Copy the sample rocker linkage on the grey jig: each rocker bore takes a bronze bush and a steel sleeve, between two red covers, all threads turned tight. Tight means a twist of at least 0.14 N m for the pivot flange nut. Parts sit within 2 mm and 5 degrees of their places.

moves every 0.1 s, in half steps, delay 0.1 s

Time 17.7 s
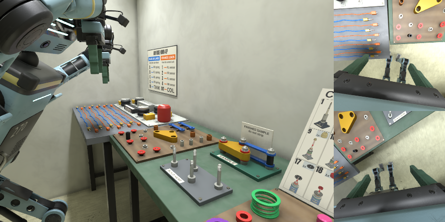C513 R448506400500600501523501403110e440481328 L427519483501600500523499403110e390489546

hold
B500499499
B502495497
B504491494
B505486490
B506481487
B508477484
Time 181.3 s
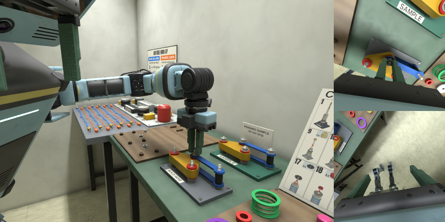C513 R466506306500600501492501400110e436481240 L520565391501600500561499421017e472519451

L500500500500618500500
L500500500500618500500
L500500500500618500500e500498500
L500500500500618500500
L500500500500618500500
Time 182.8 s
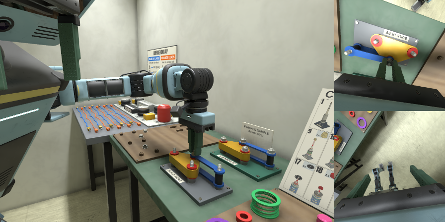C513 R466506306501600500492501400110e436481240 L520565391501600500456501590016e472520451

L500500500500618500500
L500500500500616500500
L500500500500610500500e500498500
L500500500500568500500
L500500500500526500500
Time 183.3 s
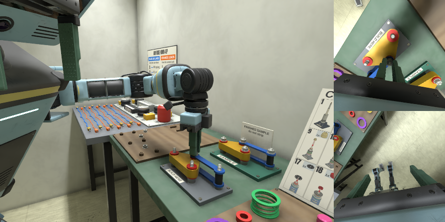C513 R466506306500600500492501400110e436481240 L520566391501600500559500581016e472521451

hold
hold
L500500500500452500510
L500500500500404500508
L500500500500388500500e500494500
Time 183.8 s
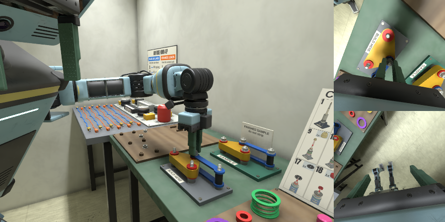C513 R466506306500600500492501400110e436481240 L520566391501600500557500582025e472521451

L500500500500386500500
L500498500500384500500
L500500500500386500500
L500500500500388500500e500496500
L500500500500388500500
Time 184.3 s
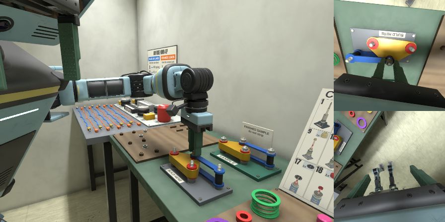C513 R466506306500600501492501400110e436481240 L520565391501600500454501589024e472521451

L500500500500386500500
L500502500500386500500e500496500
L500500500500386500500
L500498500500386500500
L500500500500386500500
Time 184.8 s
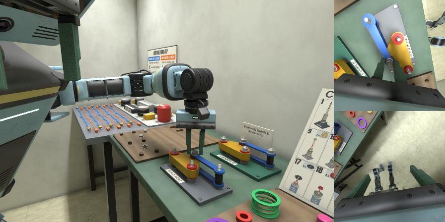C513 R466506306500600500492501400110e436481240 L520566391501600500400501503024e472520451

L500500500500388502500e502496496
L500500500500388502500
L500500500500386500500
L500500500500386500500e500496500
L500500500500386500500
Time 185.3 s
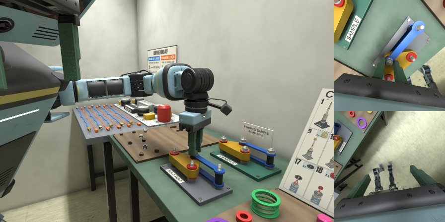C513 R466506306500600501492501400110e436481240 L520565391500600499450500413024e472520451

L500500500500388500500
L500500500500404500492e500496500
L500500500500482500500
L500500500500564500493
L500500500500604500500
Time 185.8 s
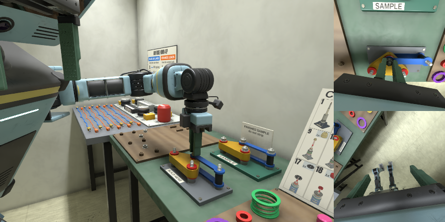C513 R466506306500600500492501400110e436481240 L520566391500600499524499403017e472519451

L500500500500612500493e500498500
L500500500500612500500
L500500500500612500500
L500500500500612500500e500500500
L500500500500612500500
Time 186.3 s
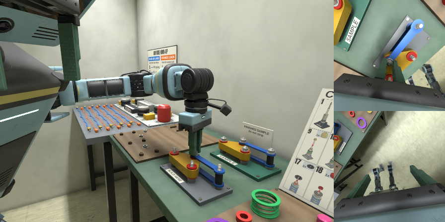C513 R466506306500600501492501400110e436481240 L520566391500600500430500429016e472520451

L500500500500612500500
L500500500500612500500e500498500
L500500500500612500500
L500500500500612500500
L500500500500614500500e500500500
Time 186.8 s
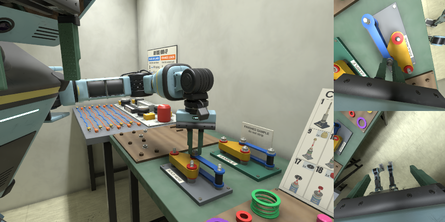C513 R466506306501600500492501400110e436481240 L520566391501600500403501526016e472520451

L500500500500612500500
L500500500500612500500
L500500500500610500500e500500500
L500500500500612500500
L500500500500608500500
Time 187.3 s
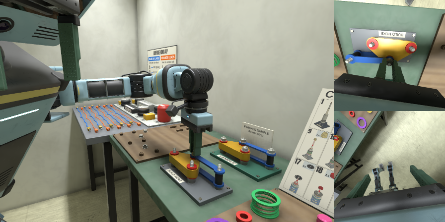C513 R466506306500600500492501400110e436481240 L520566391501600500475501597016e472521451

L500500500500588500500
L500500500500566500500e500494500
L500500500500544500500
L500500500500528500500
L500500500500516500500
